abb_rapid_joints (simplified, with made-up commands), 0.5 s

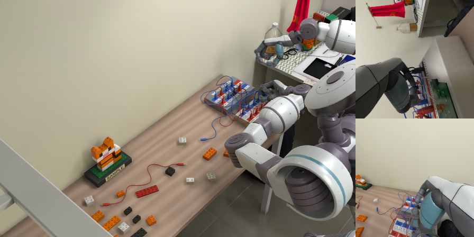R joints 91 91 -58 115 106 -47 31, 636 -397 272, -1 57 -82, 100 1 0, 7, tips 25 39 133, 26 77 135, 9 54 93. L joints 86 -19 -89 80 -14 -94 16, 650 -406 73, 73 51 -46, -60 80 -7, 0, tips 24 -45 134, 27 -69 137, 9 -56 79. Torso joints 422. Camera -244 1157 1560, 50 -54 -68, -74 -67 -1
T_ROB_R: MoveAbsJ [91.0,90.8,-57.8,114.8,106.3,-46.7,30.5], v10, fine, tool0;
T_ROB_R: g_MoveTo 6.8;
T_ROB_R: Set_thumb [24.5,38.7,132.9];
T_ROB_R: Set_index [26.4,77.5,135.4];
T_ROB_R: Set_middle [8.6,54.3,93.0];
T_ROB_L: MoveAbsJ [85.7,-18.8,-89.1,79.5,-14.1,-93.6,16.4], v10, fine, tool0;
T_ROB_L: g_MoveTo 0.0;
T_ROB_L: Set_thumb [23.7,-44.6,134.0];
T_ROB_L: Set_index [27.1,-68.9,136.9];
T_ROB_L: Set_middle [9.0,-56.0,78.5];
Set_torso [422.3];

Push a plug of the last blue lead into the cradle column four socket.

T_ROB_R: g_MoveTo 7.0;
T_ROB_R: Set_thumb [24.5,37.9,133.3];
T_ROB_R: Set_index [26.4,77.3,135.5];
T_ROB_R: Set_middle [8.6,54.4,93.2];
T_ROB_L: MoveAbsJ [85.2,-18.7,-89.5,79.7,-14.5,-93.7,16.6], v20, fine, tool0;
T_ROB_L: g_MoveTo 0.1;
T_ROB_L: Set_thumb [24.7,-51.0,131.4];
T_ROB_L: Set_index [28.4,-62.2,133.1];
T_ROB_L: Set_middle [9.0,-56.0,78.2];
